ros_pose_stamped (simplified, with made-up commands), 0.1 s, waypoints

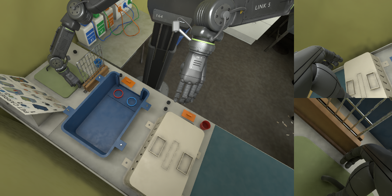R 397 -514 33, -8 -24 -97, 31 92 -25, 60, tips 13 3 104, 20 76 106, 5 75 105, -8 34 55, -18 33 50. L 566 62 533, 0 0 -100, -100 0 0, 81, tips 13 10 103, 18 -89 104, 3 -90 105, -11 -90 102, -24 -88 86. Base. Camera 826 -33 903, -46 1 -89, -21 97 12
right_pose: {position: {x: 0.3971, y: -0.5141, z: 0.0332}, orientation: {x: -0.161, y: -0.979, z: 0.126, w: 0.022}}
right_gripper: {position: 0.0597}
right_thumb: {thumb_x: 0.0127, thumb_y: 0.0034, thumb_z: 0.1043}
right_index: {index_x: 0.0197, index_y: 0.0758, index_z: 0.1056}
right_middle: {middle_x: 0.0052, middle_y: 0.0755, middle_z: 0.1053}
right_ring: {ring_x: -0.0085, ring_y: 0.0340, ring_z: 0.0555}
right_little: {little_x: -0.0182, little_y: 0.0332, little_z: 0.0500}
left_pose: {position: {x: 0.5657, y: 0.0623, z: 0.5327}, orientation: {x: 0.708, y: -0.707, z: -0.001, w: 0.000}}
left_gripper: {position: 0.0806}
left_thumb: {thumb_x: 0.0127, thumb_y: 0.0103, thumb_z: 0.1033}
left_index: {index_x: 0.0177, index_y: -0.0890, index_z: 0.1042}
left_middle: {middle_x: 0.0033, middle_y: -0.0895, middle_z: 0.1052}
left_ring: {ring_x: -0.0105, ring_y: -0.0901, ring_z: 0.1021}
left_little: {little_x: -0.0236, little_y: -0.0879, little_z: 0.0857}
base: {forward: 0.0000, left: 0.0000, turn_left: 0.000}

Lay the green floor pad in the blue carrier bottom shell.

right_pose: {position: {x: 0.3966, y: -0.5131, z: 0.0255}, orientation: {x: -0.157, y: -0.979, z: 0.127, w: 0.019}}
right_gripper: {position: 0.0601}
right_thumb: {thumb_x: 0.0128, thumb_y: 0.0032, thumb_z: 0.1043}
right_index: {index_x: 0.0197, index_y: 0.0760, index_z: 0.1056}
right_middle: {middle_x: 0.0052, middle_y: 0.0763, middle_z: 0.1053}
right_ring: {ring_x: -0.0085, ring_y: 0.0342, ring_z: 0.0554}
right_little: {little_x: -0.0180, little_y: 0.0323, little_z: 0.0503}
left_pose: {position: {x: 0.5655, y: 0.0618, z: 0.5327}, orientation: {x: 0.708, y: -0.707, z: -0.001, w: 0.000}}
base: {forward: -0.0001, left: -0.0004, turn_left: 0.001}
